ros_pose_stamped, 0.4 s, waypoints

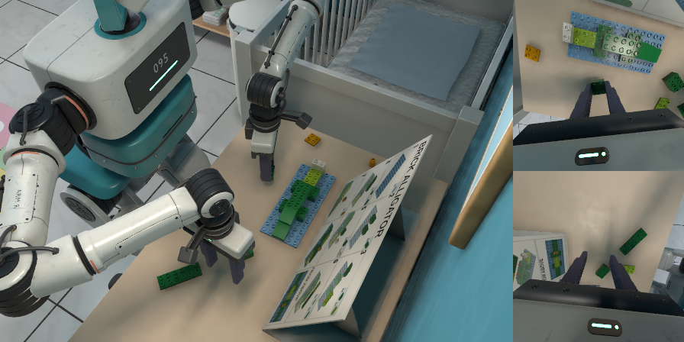R 414 -239 105, 1 -1 -100, -99 12 -1, 54. L 358 52 53, 0 -1 -100, 33 -95 1, 30. Base. Camera 700 -569 977, -31 52 -79, 88 47 -4
right_pose: {position: {x: 0.4139, y: -0.2392, z: 0.1051}, orientation: {x: 0.662, y: -0.749, z: 0.004, w: 0.000}}
right_gripper: {position: 0.0545}
left_pose: {position: {x: 0.3583, y: 0.0517, z: 0.0531}, orientation: {x: 0.986, y: 0.165, z: 0.002, w: 0.003}}
left_gripper: {position: 0.0305}
base: {forward: 0.0000, left: 0.0000, turn_left: 0.000}

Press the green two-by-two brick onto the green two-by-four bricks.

right_pose: {position: {x: 0.3204, y: -0.2551, z: 0.0801}, orientation: {x: 0.474, y: -0.880, z: 0.002, w: -0.001}}
left_pose: {position: {x: 0.4160, y: 0.0711, z: 0.0931}, orientation: {x: 0.872, y: 0.490, z: 0.002, w: 0.003}}
left_gripper: {position: 0.0205}
